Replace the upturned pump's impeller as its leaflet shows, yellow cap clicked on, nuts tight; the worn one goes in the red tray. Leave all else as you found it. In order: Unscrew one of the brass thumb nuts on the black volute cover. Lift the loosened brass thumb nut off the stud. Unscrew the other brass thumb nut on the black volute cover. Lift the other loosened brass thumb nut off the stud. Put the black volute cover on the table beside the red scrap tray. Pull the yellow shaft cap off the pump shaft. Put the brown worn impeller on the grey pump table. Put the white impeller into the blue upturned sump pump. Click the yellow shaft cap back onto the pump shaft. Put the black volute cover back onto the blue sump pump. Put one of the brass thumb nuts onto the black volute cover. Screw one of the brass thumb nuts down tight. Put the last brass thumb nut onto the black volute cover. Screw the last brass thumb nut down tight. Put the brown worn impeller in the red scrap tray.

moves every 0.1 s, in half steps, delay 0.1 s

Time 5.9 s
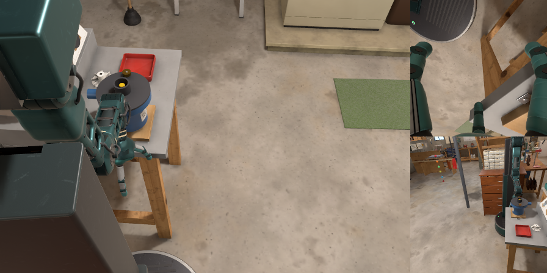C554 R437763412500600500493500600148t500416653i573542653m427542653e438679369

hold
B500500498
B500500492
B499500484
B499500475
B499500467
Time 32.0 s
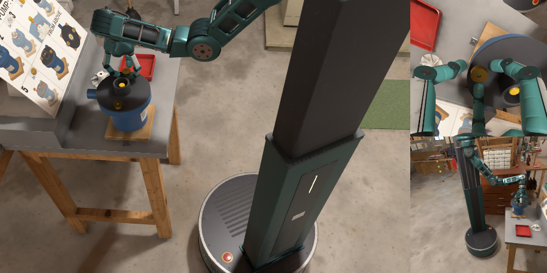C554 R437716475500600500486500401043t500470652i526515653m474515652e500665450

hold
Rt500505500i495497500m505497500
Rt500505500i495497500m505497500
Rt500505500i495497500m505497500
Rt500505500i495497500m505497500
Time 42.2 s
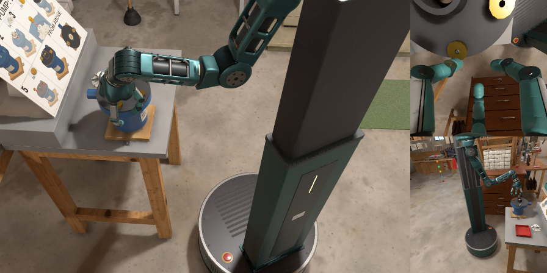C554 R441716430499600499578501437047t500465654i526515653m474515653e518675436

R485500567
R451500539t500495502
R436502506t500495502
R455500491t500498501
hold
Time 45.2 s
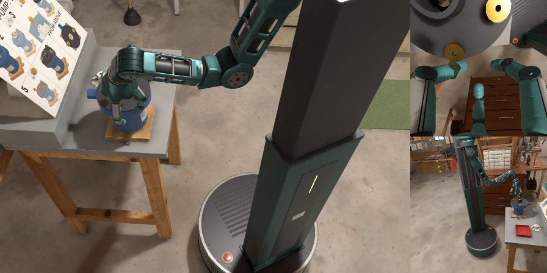C554 R444716432500600500578500438041t500475651i526515653m474515653e520676437

R462500535t500494502
R449502500t500492502
R459504465t500493502
R480500446t500495501
R518498452
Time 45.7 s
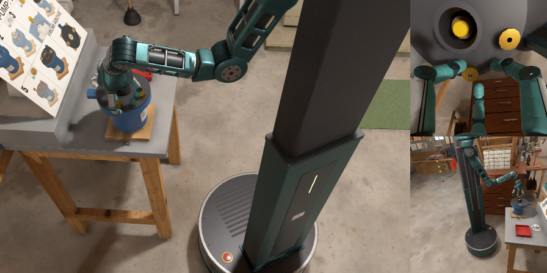C554 R437716439500600500577500436046t500467653i526515653m474515653e514673438

R545498471t500502499
R554500504t500504499
R548502540t500507498
R522502566t500503499
R482500562
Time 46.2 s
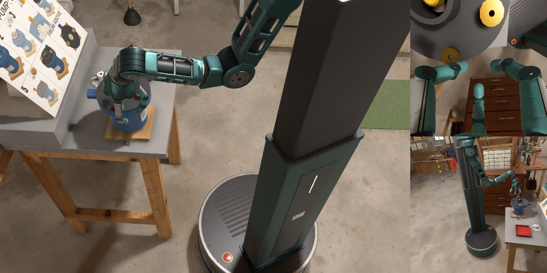C554 R445716433500600500578500437042t500473651i526515653m474515653e521676437

R450500535t500497502
R439502503t500498501
R457500489500500500500
hold
hold
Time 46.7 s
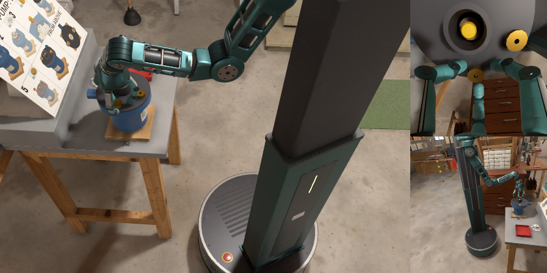C554 R435716440500600500577500436044t500470652i526515653m474515653e513673439

hold
hold
hold
R496502499
R496502499
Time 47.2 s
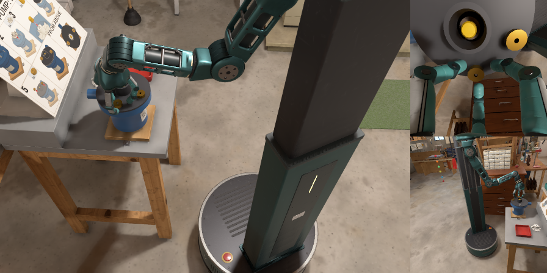C554 R436716441500600500577500436044t500470652i526515653m474515653e513673439

hold
hold
R500500502
R495502503t500503500i497498500m503498500
Rt500505500i495497500m505497500
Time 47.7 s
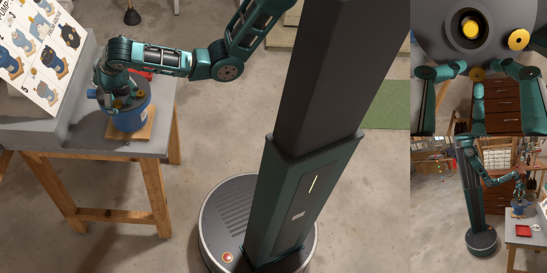C554 R435716441500600500577500436044t500470652i526515653m474515653e513673439

Rt500505500
Rt500505500i495497500m505497500
Rt500505500i495497500m505497500
Rt500505500i495497500m505497500
Rt500505500i495497500m505497500
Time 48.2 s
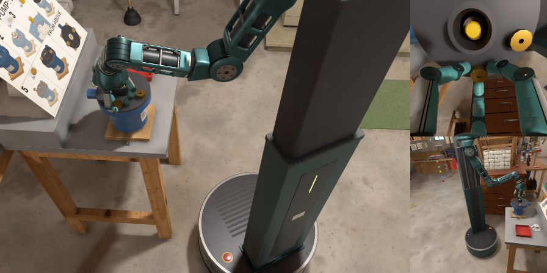C554 R435716441500600500577500436029t500477652i520511653m480511653e512672439

Rt500505500i499500500m501500500
Rt500503499i495497498m505497498
Rt500509496i486492493m514492493
Rt500515492i479488487m522488487
Rt500516491i477487486m523487486
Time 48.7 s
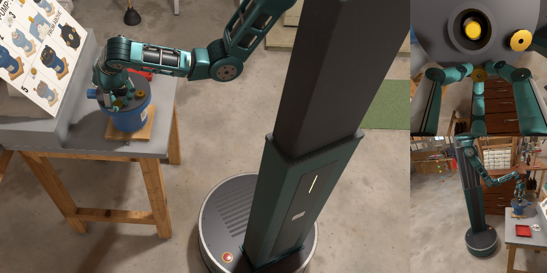C554 R435716441500600500577500436023t500481653i517510653m482510653e512672439

R500500500500496500500
R500500500500478500500
R500496500500460500500
R500490500500468500500
R500482500
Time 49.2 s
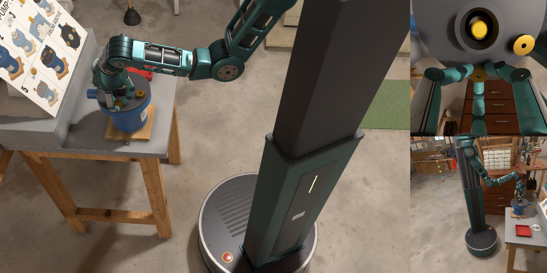C554 R435716441500600500586500449021t500482652i516509652m483510653e514673440

R500478500
R500480500
R500486500
hold
hold
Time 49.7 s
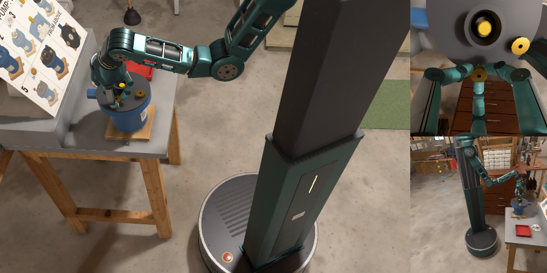C554 R435712441500600500588500453021t500482652i516509652m483510652e513673440

hold
hold
hold
R502500500
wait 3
R497482506500498500500
R492468513
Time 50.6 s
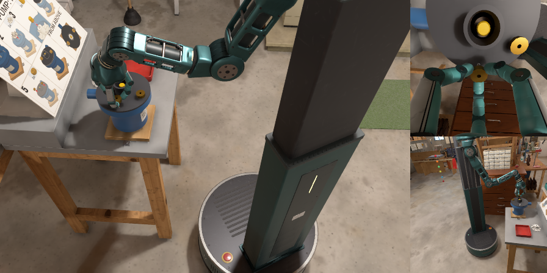C554 R435711441500600500588500453021t500482652i516509652m483510652e513673440

R479466529
R468474548500504500500
R459488566500506500500
R455502578500506500500
R460520575500506500500
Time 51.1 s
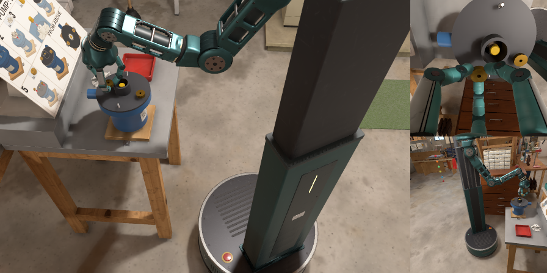C554 R427705453500600500587500451021t500482652i516509652m483510652e506669443

R470532560
R484540538
R491542519502498502500
R497536506
R500524500t500511495i483491491m517491491
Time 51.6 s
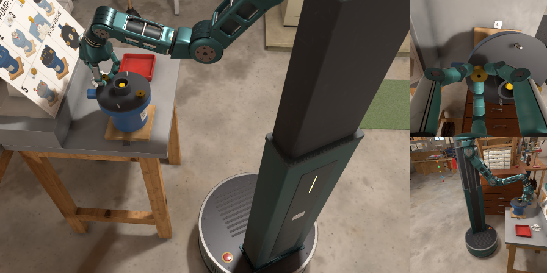C554 R421715464500600500587500450021t500482652i516509652m483510652e501666449

R502514500t500504498i494497497m506497497
R502508500t500499500i501500500m499500500
R500502500t500499500
Rt500499500i501501500m499501500
Rt500498500i502501500m498501500
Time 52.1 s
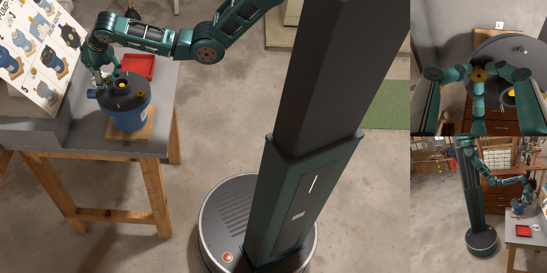C554 R421717464500600500587500450025t500480652i518510653m481511653e502667449

Rt500494500i505503500m495503500
Rt500491500i508505500m493504500
Ri506504500
hold
R500496500
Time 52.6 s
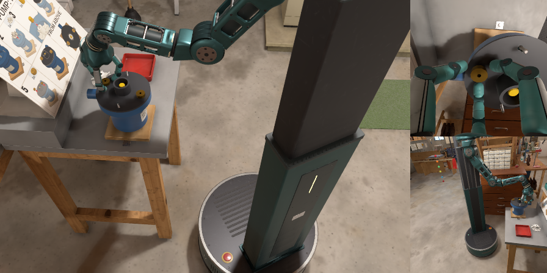C554 R421717464500600500587500450042t500471652i526515653m475515653e502667449

R500486500
R500476500t500498501i502501500m498501500
R504468499500508500500t500492501i507504500m493504500
R511464496500518500500t500489501i510506500m490506500
R520466491500524500500t500491500
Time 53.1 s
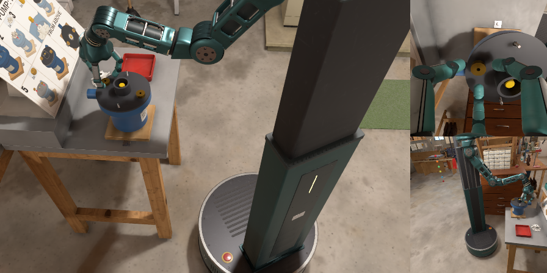C554 R422712464500600500585500447053t500465653i530517653m470517653e502666449

R531474485498526500500
R539484482498528500500
R544490481500528498500
R541496482500526498500
R535502485500524498500
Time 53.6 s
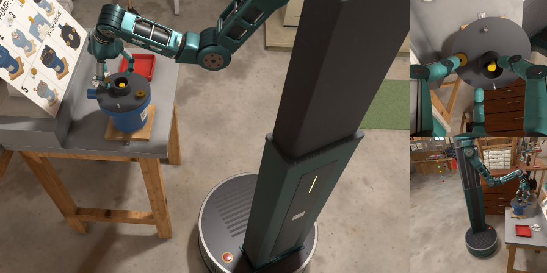C554 R431706460499600500569500428067t500458653i536521653m464521653e506669446

R524510488500520498500
R515518492500514498500
R507526497
R502532500500502500500
R500528500
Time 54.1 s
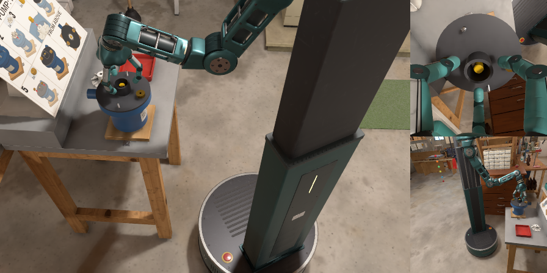C554 R436711458500600500559500419067t500458653i536521653m464521653e510671444

R502520500
R500510500
hold
hold
Rt500503500i498499500m503498500
Rt500506500i495497500m505497500
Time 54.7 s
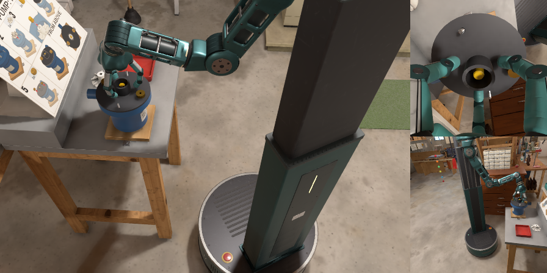C554 R436715458500600500559500419067t500458653i536521653m464521653e511672444

hold
Rt500506500i495497500m505497500
Rt500506500i495497500m505497500
Rt500506500i495497500m505497500
Rt500506500i495497500m505497500
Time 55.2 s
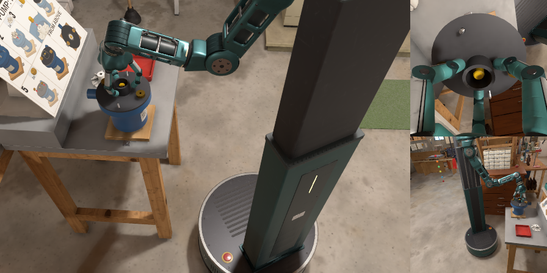C554 R436714458500600500559500419050t500468653i529517653m471517653e511672444

Rt500501500i495497500m502499500
Rt500504498i496498498m505497498
Rt500512495i486492494m515491493
Rt500521491i477487488m525486487
Rt500523490i473484485m528484485
hold
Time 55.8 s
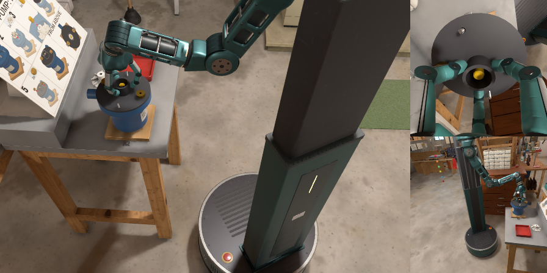C554 R436715458500600500559500419043t500471652i526515652m474515652e511672444

R500490500i474485486
R500478500
R500466500
R500460500
R502462500
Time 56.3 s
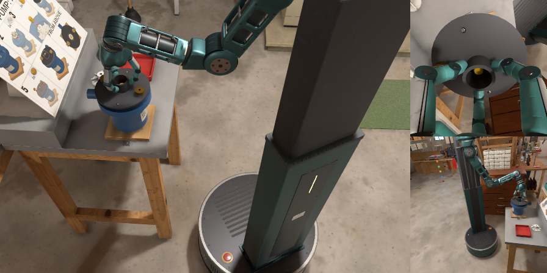C554 R436710458500600500559500419042t500471652i526515652m474515652e510672444

R500468500
R500482500
hold
hold
R495492519
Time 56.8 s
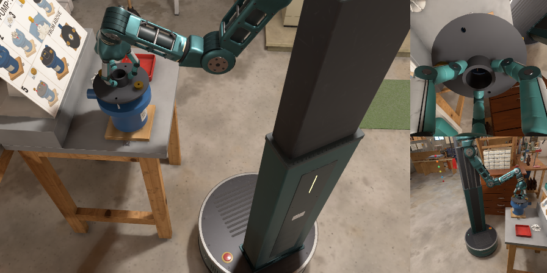C554 R436705458500600500559500419042t500471652i526515652m474515652e508671444

R489486543
R483488568
R482498588500502500500
R484504601500504500500
R488506601
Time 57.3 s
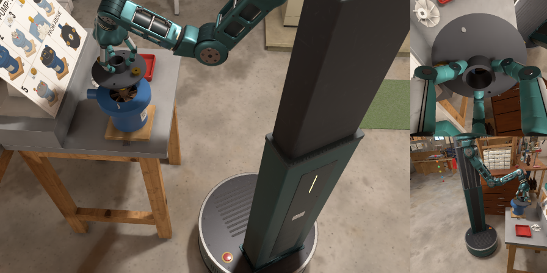C554 R432704474500600500558500419042t500471652i526515652m474515652e505668449

R492506602500502502500
R496506603
R504508604502502500500
R508508604502504500500
R510518601
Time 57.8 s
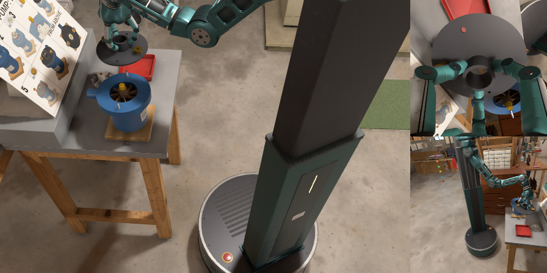C554 R431707501501600500556499417042t500471652i526515652m474515652e501664462

R513528595
R516542579
R513552557502496502500
R507552532502494502500
R504544513500494500500
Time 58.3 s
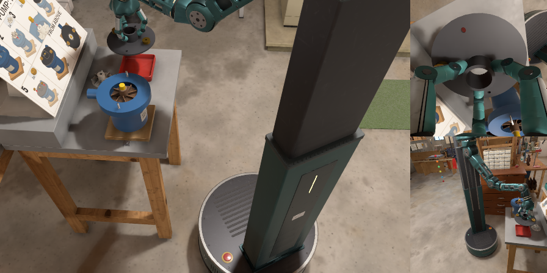C554 R434717523500600500557500418042t500471652i526515652m474515652e501660473

R502524502500496500500
hold
R500498498
hold
hold
hold
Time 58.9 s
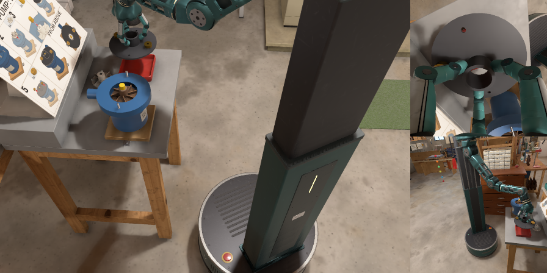C554 R435722523500600500559500419042t500471652i526515652m474515652e501659475

R500502498
R500514500e500516498
R500530500e500534500
R502544500e500546500
R500550500e500544500
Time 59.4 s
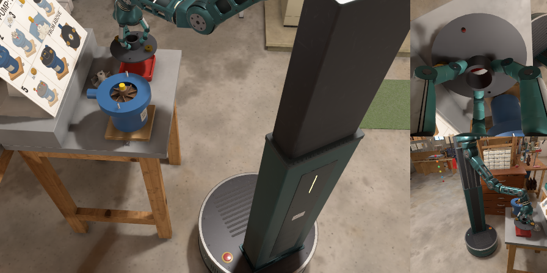C554 R435727523500600500559500419042t500471652i526515652m474515652e501663474

R500550500e500542500
R500542500e500542500
R500540500e500542500
R502540500e500544500
R500536500e500544498
